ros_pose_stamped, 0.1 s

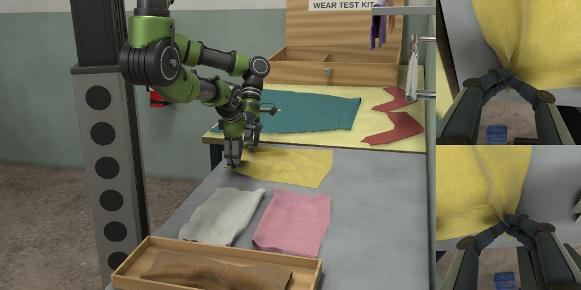R 216 40 830, 1 0 -100, -34 -94 0, 0, tips 0 -9 143, 12 3 143, -12 2 145. L 272 197 828, 0 0 -100, -34 -94 0, 0, tips 0 5 144, 12 -5 146, -12 -8 146. Base. Camera 168 -1402 1405, 0 94 -34, 100 -2 -5
right_pose: {position: {x: 0.2163, y: 0.0404, z: 0.8300}, orientation: {x: -0.985, y: 0.174, z: -0.002, w: 0.002}}
right_gripper: {position: 0.0000}
right_thumb: {thumb_x: 0.0000, thumb_y: -0.0090, thumb_z: 0.1428}
right_index: {index_x: 0.0115, index_y: 0.0032, index_z: 0.1430}
right_middle: {middle_x: -0.0115, middle_y: 0.0019, middle_z: 0.1454}
left_pose: {position: {x: 0.2720, y: 0.1965, z: 0.8285}, orientation: {x: -0.985, y: 0.173, z: 0.002, w: 0.002}}
left_gripper: {position: 0.0000}
left_thumb: {thumb_x: 0.0000, thumb_y: 0.0053, thumb_z: 0.1444}
left_index: {index_x: 0.0115, index_y: -0.0049, index_z: 0.1458}
left_middle: {middle_x: -0.0115, middle_y: -0.0080, middle_z: 0.1461}
base: {forward: 0.0000, left: 0.0000, turn_left: 0.000}

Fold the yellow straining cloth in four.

right_pose: {position: {x: 0.2156, y: 0.0390, z: 0.8293}, orientation: {x: -0.985, y: 0.174, z: -0.002, w: 0.002}}
right_thumb: {thumb_x: 0.0000, thumb_y: 0.0054, thumb_z: 0.1358}
right_index: {index_x: 0.0115, index_y: -0.0033, index_z: 0.1400}
right_middle: {middle_x: -0.0115, middle_y: -0.0116, middle_z: 0.1384}
left_pose: {position: {x: 0.2719, y: 0.1978, z: 0.8278}, orientation: {x: -0.985, y: 0.173, z: 0.002, w: 0.002}}
left_thumb: {thumb_x: 0.0000, thumb_y: -0.0129, thumb_z: 0.1342}
left_index: {index_x: 0.0115, index_y: 0.0083, index_z: 0.1390}
left_middle: {middle_x: -0.0115, middle_y: 0.0067, middle_z: 0.1392}
